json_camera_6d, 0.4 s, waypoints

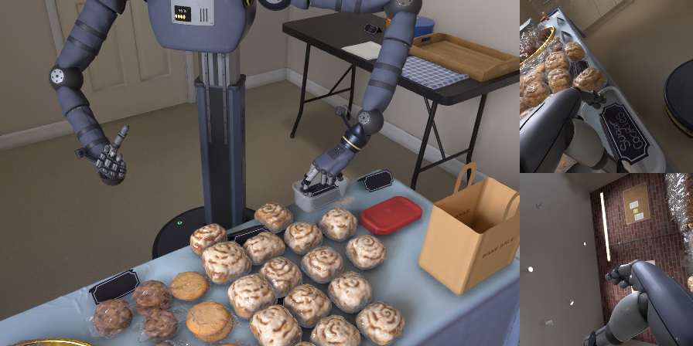R -353 -82 1195, 50 -68 -54, -13 55 -82, 92, tips 15 -7 124, 21 100 125, 4 100 125, -12 101 122, -28 100 104. L 176 30 1353, -5 75 66, 89 -27 38, 96, tips 14 13 123, 23 -107 124, 6 -106 126, -10 -40 64, -21 -39 58. Camera 835, 1 -83 -55
{"right": {"position": [-0.353, -0.082, 1.195], "rotation": [-0.855, -0.484, -0.187, -0.132, 0.551, -0.824], "gripper": 0.092, "thumb": [0.015, -0.007, 0.124], "index": [0.021, 0.100, 0.125], "middle": [0.004, 0.100, 0.125], "ring": [-0.012, 0.101, 0.122], "little": [-0.028, 0.100, 0.104]}, "left": {"position": [0.176, 0.030, 1.353], "rotation": [-0.459, -0.602, 0.654, 0.887, -0.267, 0.377], "gripper": 0.096, "thumb": [0.014, 0.013, 0.123], "index": [0.023, -0.107, 0.124], "middle": [0.006, -0.106, 0.126], "ring": [-0.010, -0.040, 0.064], "little": [-0.021, -0.039, 0.058]}}

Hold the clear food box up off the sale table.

{"right": {"position": [-0.353, -0.082, 1.195], "rotation": [-0.855, -0.484, -0.186, -0.132, 0.551, -0.824], "gripper": 0.092, "thumb": [0.015, -0.006, 0.124], "index": [0.021, 0.101, 0.125], "middle": [0.004, 0.100, 0.125], "ring": [-0.012, 0.100, 0.122], "little": [-0.028, 0.101, 0.104]}, "left": {"position": [0.177, -0.003, 1.330], "rotation": [-0.575, -0.543, 0.612, 0.816, -0.332, 0.473], "gripper": 0.095, "thumb": [0.015, 0.013, 0.123], "index": [0.023, -0.105, 0.124], "middle": [0.006, -0.106, 0.126], "ring": [-0.010, -0.040, 0.065], "little": [-0.021, -0.039, 0.059]}}
